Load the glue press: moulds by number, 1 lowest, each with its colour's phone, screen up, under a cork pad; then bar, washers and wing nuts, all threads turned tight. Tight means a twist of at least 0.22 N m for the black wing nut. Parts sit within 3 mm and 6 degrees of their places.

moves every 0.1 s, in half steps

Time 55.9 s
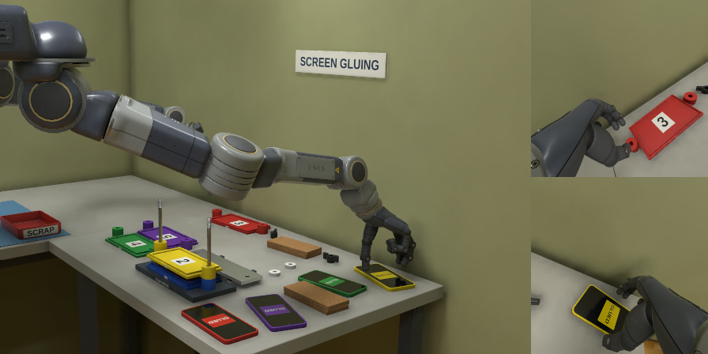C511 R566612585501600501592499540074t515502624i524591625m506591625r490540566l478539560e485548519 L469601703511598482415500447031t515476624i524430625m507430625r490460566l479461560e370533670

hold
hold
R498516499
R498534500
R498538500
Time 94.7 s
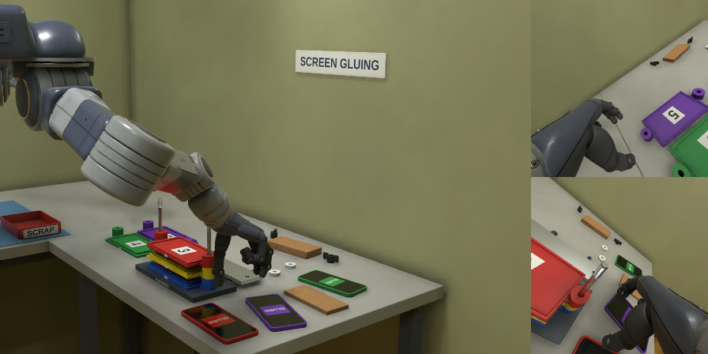C511 R490606546502600501580498560078t515500625i524593626m506594626r490540566l479539559e457535454 L418595677510598482412500453064t515493625i524414626m507414626r490460566l479461560e321507666

L500498498
hold
hold
B496498500
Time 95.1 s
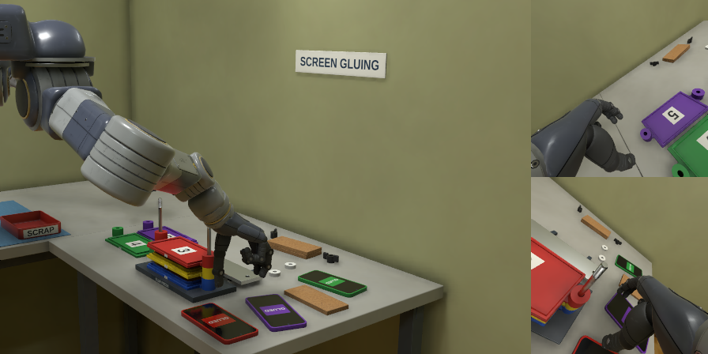C511 R490606546502600501580498560078t515500625i524593626m506594626r490540566l479539559e457535454 L418595677510598482412500453064t515493625i524414626m507414626r490460566l479461560e321507666

B486491500
B473483500
B463477499
B461476499
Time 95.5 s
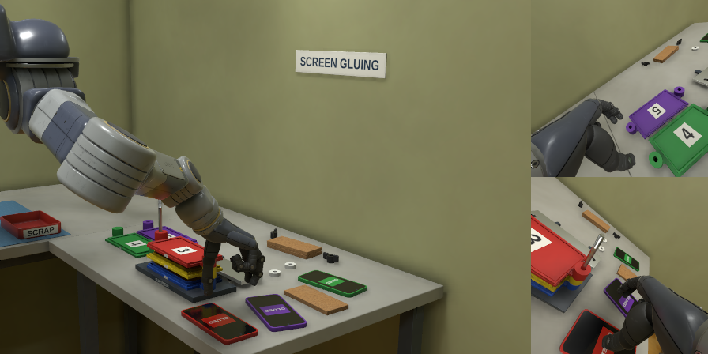C511 R485606532502600501580498560078t515500625i524593626m506594626r490540566l479539559e452534442 L413594663510598481412500453064t515493625i524414626m507414626r490460566l479461560e317507655

B466479499
B478486500
hold
hold
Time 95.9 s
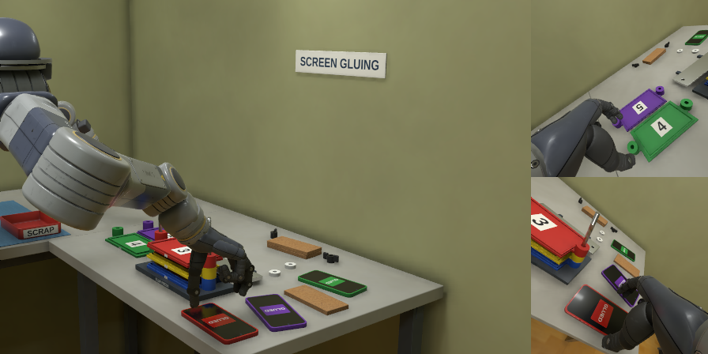C511 R481606522502600501580498560078t515500625i524593626m506594626r490540566l479539559e448535431 L410594653510598482412501453064t515493625i524414626m507414626r490460566l479461560e313507643

hold
hold
hold
hold
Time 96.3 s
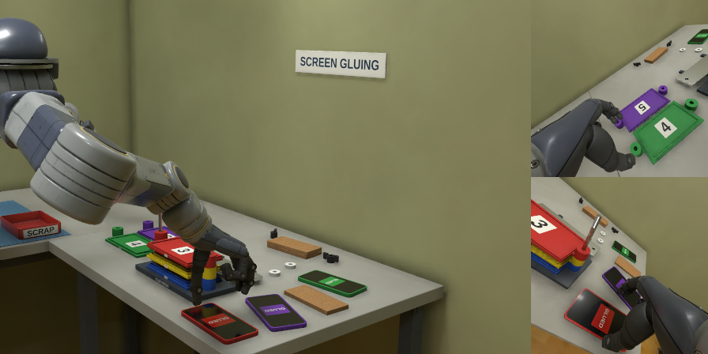C511 R482606524502600501580498560078t515500625i524593626m506594626r490540566l479539559e448535432 L410594655510598482412500453064t515493625i524414626m507414626r490460566l479461560e313507644

hold
hold
hold
hold
